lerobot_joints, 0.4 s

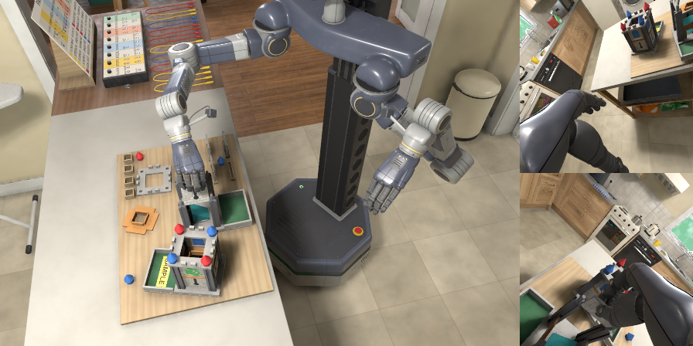R joints 24 87 -77 70 102 -57 -30, 588 20 227, 10 17 -98, 34 92 19, 1, tips 15 37 125, 21 54 126, 4 53 124, -13 49 122, -27 49 110. L joints -77 -66 146 121 90 -113 5, 275 411 280, 0 0 -100, -100 0 0, 96, tips 15 12 123, 21 -106 124, 4 -106 125, -13 -107 122, -28 -104 102. Torso joints 548. Base. Camera 970 745 1219, -41 -49 -77, -74 67 -3
{"right_j1.pos": 23.5, "right_j2.pos": 87.0, "right_j3.pos": -76.8, "right_j4.pos": 69.6, "right_j5.pos": 102.5, "right_j6.pos": -56.9, "right_j7.pos": -29.7, "right_grip.pos": 2, "right_thumb_x.pos": 15.4, "right_thumb_y.pos": 36.9, "right_thumb_z.pos": 125.0, "right_index_x.pos": 21.2, "right_index_y.pos": 54.0, "right_index_z.pos": 126.4, "right_middle_x.pos": 4.2, "right_middle_y.pos": 52.7, "right_middle_z.pos": 124.2, "right_ring_x.pos": -12.9, "right_ring_y.pos": 48.6, "right_ring_z.pos": 121.9, "right_little_x.pos": -27.2, "right_little_y.pos": 49.1, "right_little_z.pos": 109.6, "left_j1.pos": -77.2, "left_j2.pos": -65.7, "left_j3.pos": 146.3, "left_j4.pos": 121.5, "left_j5.pos": 89.6, "left_j6.pos": -112.7, "left_j7.pos": 4.6, "left_grip.pos": 100, "left_thumb_x.pos": 15.0, "left_thumb_y.pos": 12.0, "left_thumb_z.pos": 123.1, "left_index_x.pos": 21.1, "left_index_y.pos": -105.7, "left_index_z.pos": 124.2, "left_middle_x.pos": 4.0, "left_middle_y.pos": -106.2, "left_middle_z.pos": 125.3, "left_ring_x.pos": -12.5, "left_ring_y.pos": -106.9, "left_ring_z.pos": 121.5, "left_little_x.pos": -28.2, "left_little_y.pos": -104.4, "left_little_z.pos": 102.2, "t1.pos": 548.2, "forward.pos": 0.0, "left.pos": 0.0, "turn_left.pos": 0.0}

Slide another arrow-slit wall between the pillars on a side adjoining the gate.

{"right_j1.pos": 14.3, "right_j2.pos": 92.3, "right_j3.pos": -79.4, "right_j4.pos": 58.0, "right_j5.pos": 103.4, "right_j6.pos": -66.4, "right_j7.pos": -28.2, "right_grip.pos": 0, "right_thumb_x.pos": 14.6, "right_thumb_y.pos": 50.9, "right_thumb_z.pos": 120.5, "right_index_x.pos": 20.3, "right_index_y.pos": 44.2, "right_index_z.pos": 123.3, "right_middle_x.pos": 4.3, "right_middle_y.pos": 52.1, "right_middle_z.pos": 124.4, "right_ring_x.pos": -12.3, "right_ring_y.pos": 45.7, "right_ring_z.pos": 120.6, "right_little_x.pos": -27.1, "right_little_y.pos": 49.1, "right_little_z.pos": 109.6, "left_j1.pos": -77.0, "left_j2.pos": -65.1, "left_j3.pos": 146.1, "left_j4.pos": 121.8, "left_j5.pos": 89.3, "left_j6.pos": -112.6, "left_j7.pos": 4.4, "left_grip.pos": 100, "left_thumb_x.pos": 15.0, "left_thumb_y.pos": 12.0, "left_thumb_z.pos": 123.1, "left_index_x.pos": 21.1, "left_index_y.pos": -105.7, "left_index_z.pos": 124.2, "left_middle_x.pos": 4.0, "left_middle_y.pos": -106.2, "left_middle_z.pos": 125.3, "left_ring_x.pos": -12.5, "left_ring_y.pos": -106.9, "left_ring_z.pos": 121.5, "left_little_x.pos": -28.2, "left_little_y.pos": -104.4, "left_little_z.pos": 102.2, "t1.pos": 550.7, "forward.pos": 0.0, "left.pos": -0.1, "turn_left.pos": 0.0}
